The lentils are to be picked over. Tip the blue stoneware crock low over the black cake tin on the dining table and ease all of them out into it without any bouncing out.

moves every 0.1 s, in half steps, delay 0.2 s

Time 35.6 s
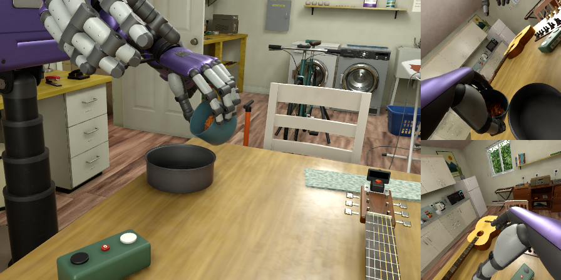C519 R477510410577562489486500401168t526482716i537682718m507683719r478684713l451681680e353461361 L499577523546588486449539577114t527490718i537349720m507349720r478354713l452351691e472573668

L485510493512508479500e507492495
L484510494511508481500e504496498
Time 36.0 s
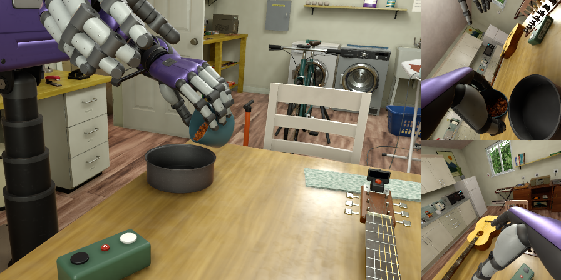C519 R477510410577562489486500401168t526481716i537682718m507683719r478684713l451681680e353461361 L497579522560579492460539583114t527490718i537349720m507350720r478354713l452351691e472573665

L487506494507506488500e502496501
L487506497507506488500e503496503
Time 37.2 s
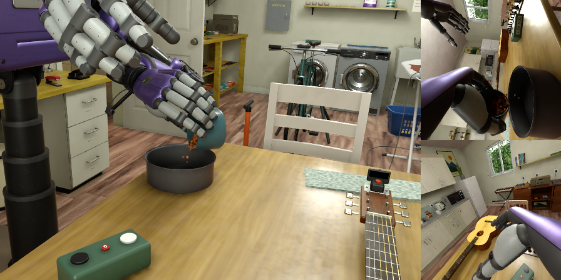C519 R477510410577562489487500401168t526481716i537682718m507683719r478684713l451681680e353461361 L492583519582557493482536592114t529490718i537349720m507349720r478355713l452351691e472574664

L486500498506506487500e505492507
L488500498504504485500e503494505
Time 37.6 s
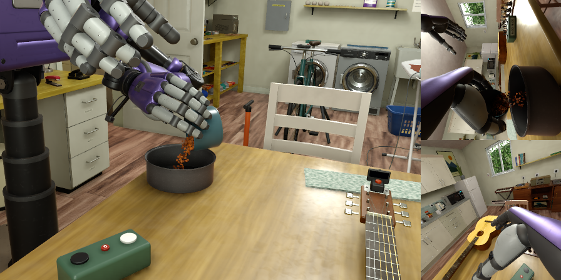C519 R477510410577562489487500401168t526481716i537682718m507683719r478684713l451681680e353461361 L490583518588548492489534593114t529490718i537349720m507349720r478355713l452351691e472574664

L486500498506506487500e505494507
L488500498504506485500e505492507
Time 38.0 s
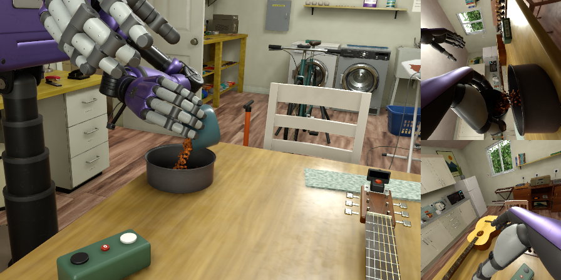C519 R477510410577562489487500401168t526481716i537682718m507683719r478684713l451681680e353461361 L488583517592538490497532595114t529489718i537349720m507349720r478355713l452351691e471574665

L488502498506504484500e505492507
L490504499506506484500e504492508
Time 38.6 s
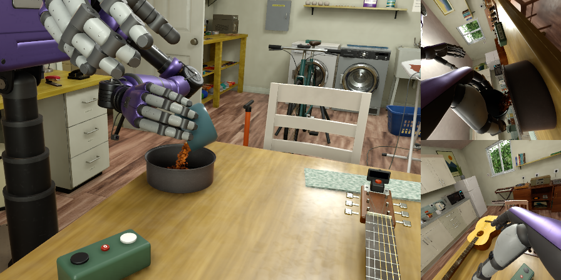C519 R477510410577562489487500401168t526481716i537682718m507683719r478684713l451681680e353461361 L486583517597522486507527596114t529489718i537349720m507349720r478355713l452351691e471574666

L489506501504504485500e504492508
L490502502503504487500e505492507
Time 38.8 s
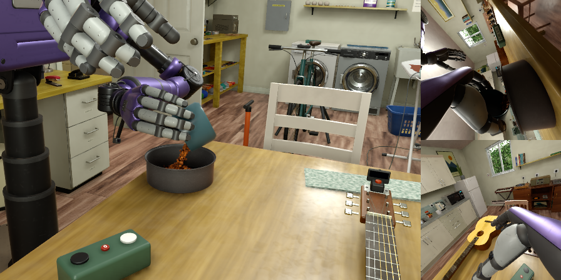C519 R477510410577562489486500401168t526481716i537682718m507683719r478684713l451681680e353461361 L485584517597517485510525596114t529489718i537349720m507349720r478355713l452351691e471574667

L493502502504504493500e505492507
L497498500503502497500
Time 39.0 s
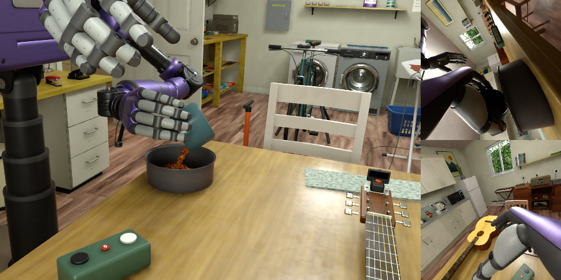C519 R477511410577562489487500401168t526481716i537682718m507683719r478684713l451681680e353461361 L484584517598511484513524596114t529489718i537349720m507349720r478355713l452351691e471574668

hold
hold
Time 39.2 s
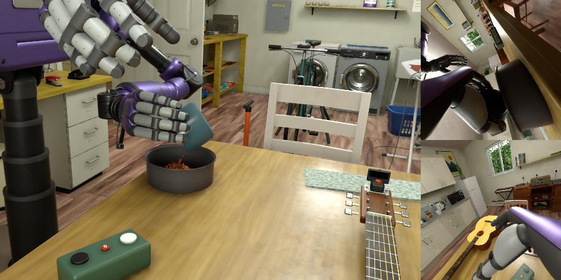C519 R477510410577562489487500401168t526481716i537682718m507683719r478684713l451681680e353461361 L484584517598509483515523596114t529489718i537349720m507349720r478355713l452351691e471574668

hold
L500494500498496506500
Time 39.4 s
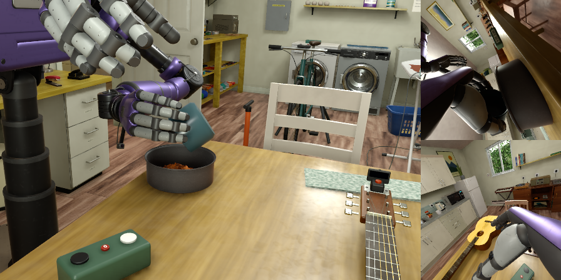C519 R477510410577562489486500401168t526481716i537682718m507683719r478684713l451681680e353461361 L484584517598509483515522596114t529489718i537349720m507349720r478355713l452351691e471574668

L506490500496494515500
L511486499495492525500e508492491
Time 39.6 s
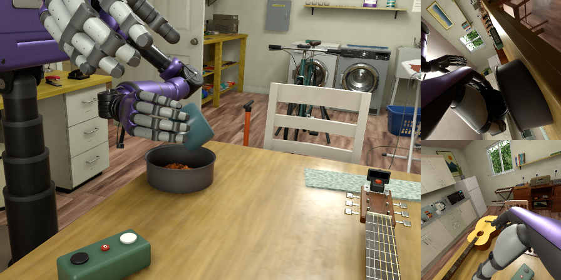C519 R477510410577562489486500401168t526481716i537682718m507683719r478684713l451681680e353461361 L484584517598510483514523596114t529489718i537349720m507349720r478355713l452351691e471574668

L517482501493490530500e511488491
L519480503490490534500e509490492
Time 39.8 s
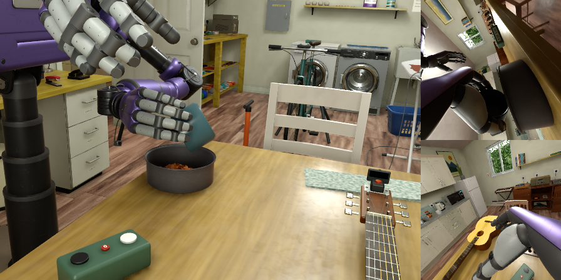C519 R477510410577562489486500401168t526481716i537682718m507683719r478684713l451681680e353461361 L485584517597517486510525596114t529489718i537349720m507349720r478355713l452351691e471575667

L516482503489490532500e507494495
L516482503487490531500e504496498
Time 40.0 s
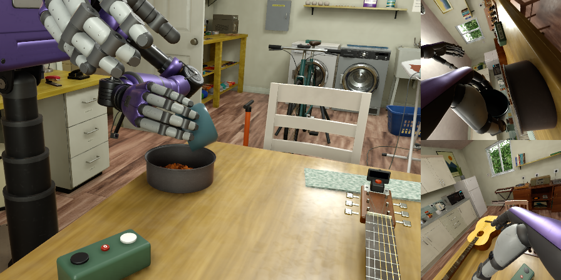C519 R477510410577562489486500401168t526481716i537682718m507683719r478684713l451681680e353461361 L487583517595530489502528596114t529489718i537349720m507349720r478355713l452351691e471574665

L517482504488488529500e503496500
L518482507488488529500e502496501
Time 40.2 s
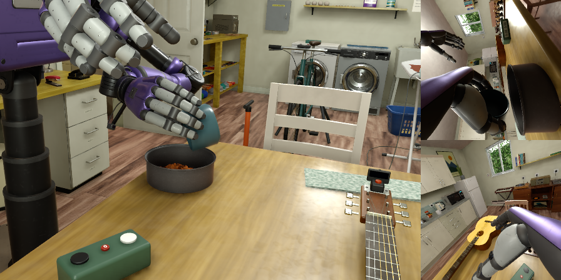C519 R477511410577562489486500401168t526481716i537682718m507683719r478684713l451681680e353461361 L489583517590542491494531595114t529489718i537349720m507349720r478355713l452351691e472574664

L518482507486488530500e502498504
L516480506486488530500e503498505
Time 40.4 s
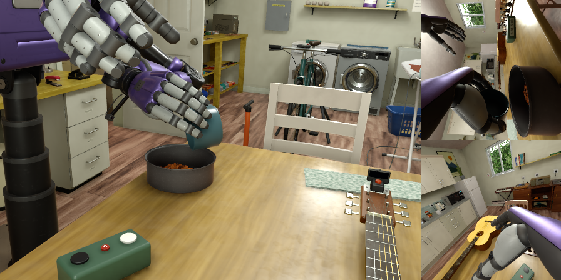C519 R477510410577562489486500401168t526481716i537682718m507683719r478684713l451681680e353461361 L491582518584553494486533593114t529489718i537349720m507349720r478355713l452351691e473573663

L516476506485488527500e502498504
L512470505485488527500e502498501
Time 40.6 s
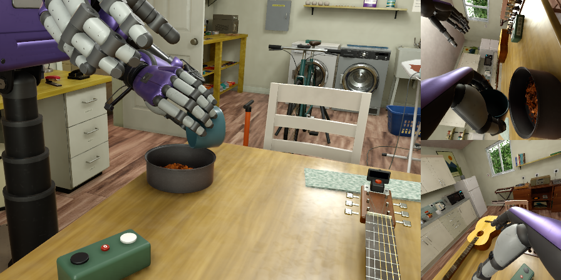C519 R477511410577562489486500401168t526481716i537682718m507683719r478684713l451681680e353461361 L492581519577564494478535591114t529489718i537349720m507349720r478355713l452351691e473573663

L507472504484488528500e499502502
L506472502482488527500e496504502
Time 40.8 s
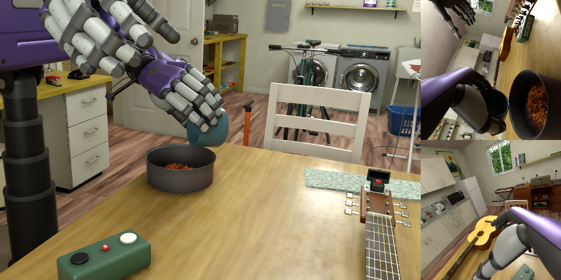C519 R477510410577562489486500401168t526481716i537682718m507683719r478684713l451681680e353461361 L494580519569573494469536588114t528489718i537349720m507349720r478355713l452351691e473572662

L503474503482488524500e494508500
L498476499482488524500e493512499
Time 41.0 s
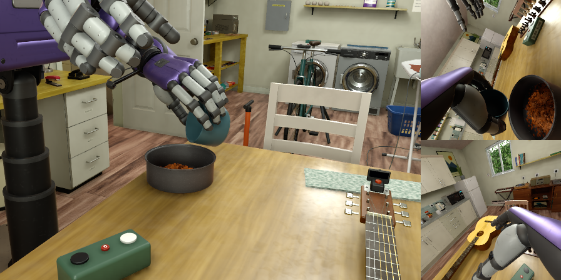C519 R477510410577562489486500401168t526481716i537682718m507683719r478684713l451681680e353461361 L494577520559580492461537584114t528489718i537349720m507349720r478355713l452351691e473572662

L492480494482490524500e490514497
L486482486484498526500
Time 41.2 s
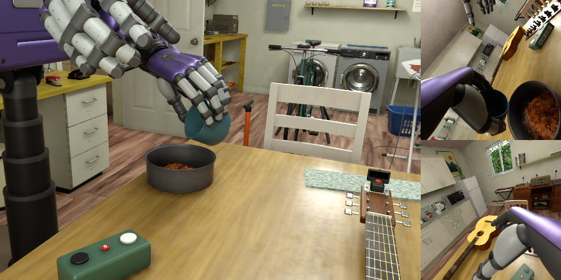C519 R477511410577562489487500401168t526481716i537682718m507683719r478684713l451681680e353461361 L494576520550586489453538580114t528489718i537349720m507349720r478355713l452351691e473573661

L480484478484508526500
L476484472484514526500
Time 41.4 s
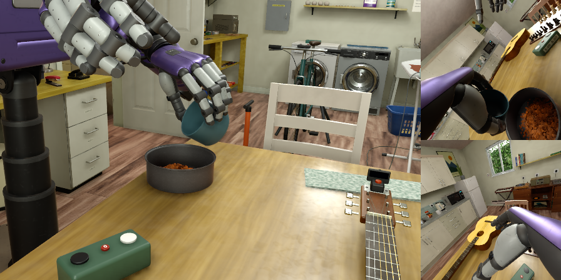C519 R477510410577562489487500401168t526481716i537682718m507683719r478684713l451681680e353461361 L493574518540590484447537576114t528489718i537349720m507349720r478355713l452351691e472574661

L475488471485514527500
L473490467484514528500
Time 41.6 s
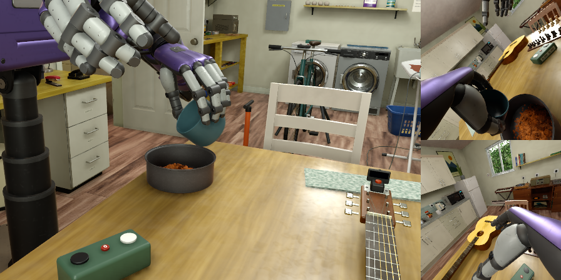C519 R477510410577562489487500401168t526481716i537682718m507683719r478684713l451681680e353461361 L489573514526594476447534577114t528489718i537349720m507349720r478355713l452351691e471575662

L470492464484514528500
L470496464484514528500
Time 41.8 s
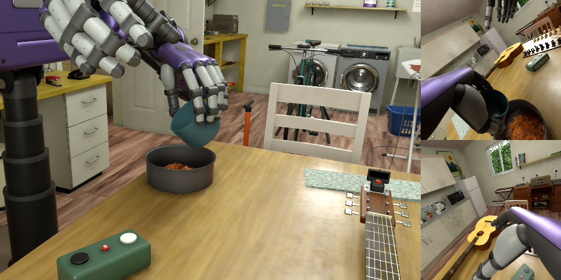C519 R477510410577562489486500401168t526481716i537682718m507683719r478684713l451681680e353461361 L485572510513595471448532579114t528489718i537349720m507349720r478355713l452351691e471576662

L468500460486514530500t501474499i499513500l500501500
L467504459488514529500
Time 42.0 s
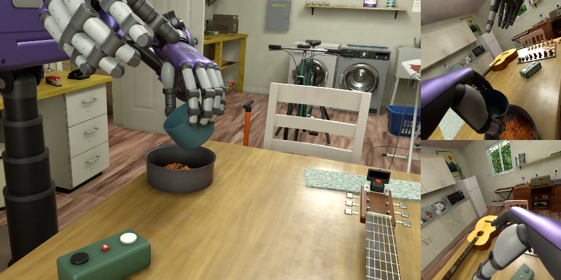C519 R477510410577562489486500401168t526481716i537682718m507683719r478684713l451681680e353461361 L482572507503594467449530580114t527489718i537349720m507349720r478355713l452351691e470576662

L464506456488514529500
L460506454488514529500
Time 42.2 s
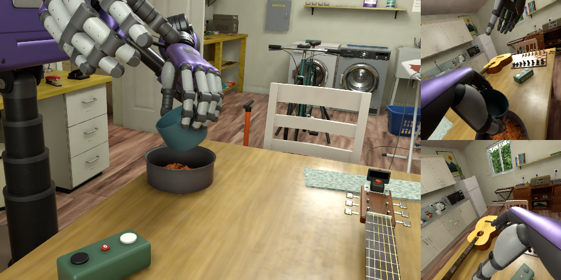C519 R477510410577562489486500401168t526481716i537682718m507683719r478684713l451681680e353461361 L478573502490593464450527582114t527489718i537349720m507349720r478355713l452351691e469577661

L457508451491514529500
L454510449493514530500
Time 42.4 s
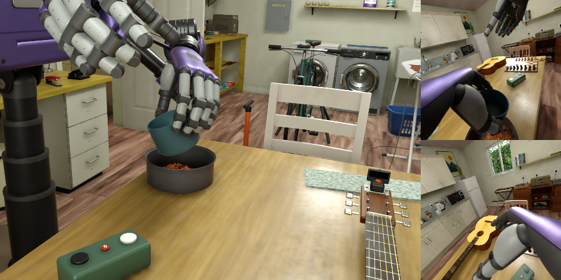C519 R477510410577562489486500401168t526481716i537682718m507683719r478684713l451681680e353461361 L474573497476589462453524585114t527489718i537349720m507349720r478355713l452352691e469579658

L450514445493514530500
L445516441494516529500
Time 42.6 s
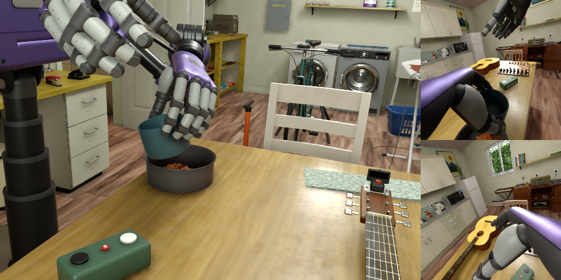C519 R477510410577562489486500401168t526481716i537682718m507683719r478684713l451681680e353461361 L468574491463585462456520587114t527489718i537349720m507349720r478355713l452352691e468580654

L442520441497516529500
L444542442499516523500
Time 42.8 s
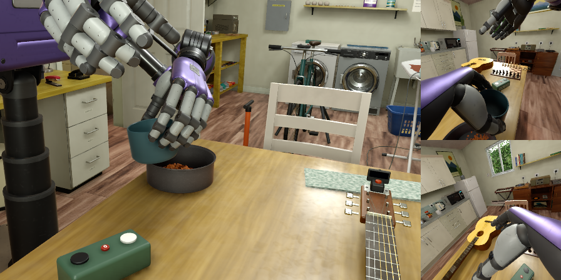C519 R477510410577562489486500401168t526481716i537682718m507683719r478684713l451681680e353461361 L460576484447577465461515591114t527489718i537349720m506349720r478355713l452352691e466583645

L449568449500512516500
L461582465499506507500
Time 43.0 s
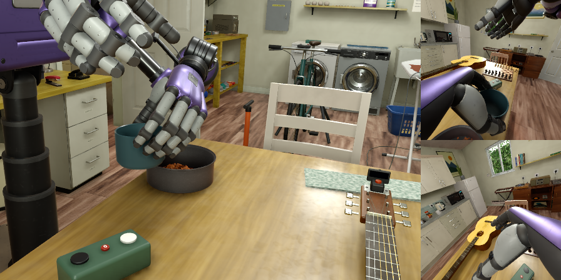C519 R477510410577562489486500401168t526481716i537682718m507683719r478684713l451681680e353461361 L456578479439572468466512593114t527489718i537349720m506349720r478355713l452352691e465583642

L474578481497502500500
L486566491t502474499
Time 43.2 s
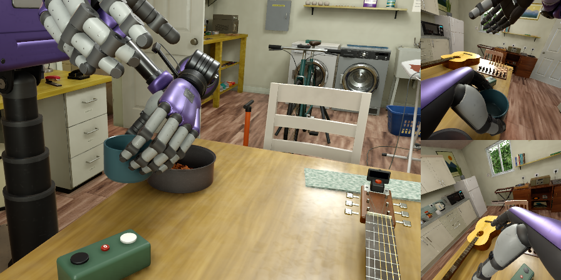C519 R477511410577562489486500401168t526481716i537682718m507683719r478684713l451681680e353461361 L450586474433569473471509595114t527489718i537349720m506349720r478355713l452352691e462586635

L491554495
L493540499500498497500
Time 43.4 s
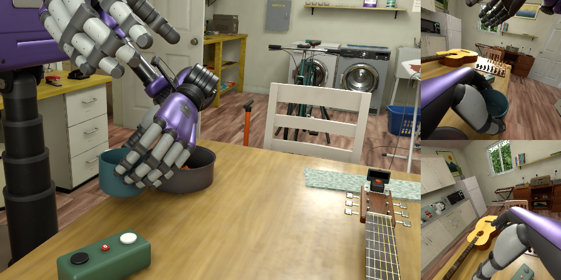C519 R477510410577562489486500401168t526481716i537682718m507683719r478684713l451681680e353461361 L448594473432568473473510596114t527489718i537349720m506349720r478355713l452352691e459589634

L494530500
L499518502
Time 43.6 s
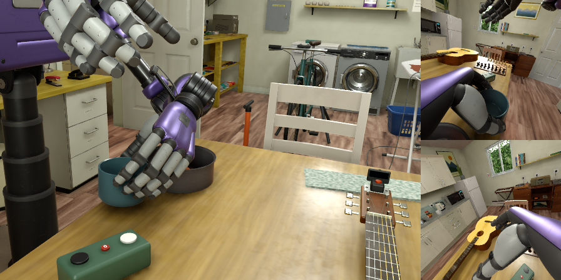C519 R477510410577562489486500401168t526481716i537682718m507683719r478684713l451681680e353461361 L448599472432568472472511595114t527489718i537349720m506349720r478355713l452352691e456591635

L499510502
hold
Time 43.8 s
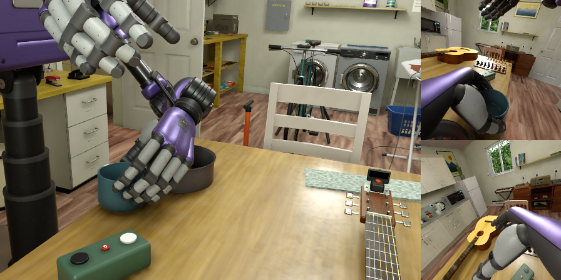C519 R477510410577562489486500401168t526481716i537682718m507683719r478684713l451681680e353461361 L448602472432568473472511595114t527489718i537349720m506349720r478355713l452352691e455593635

hold
hold
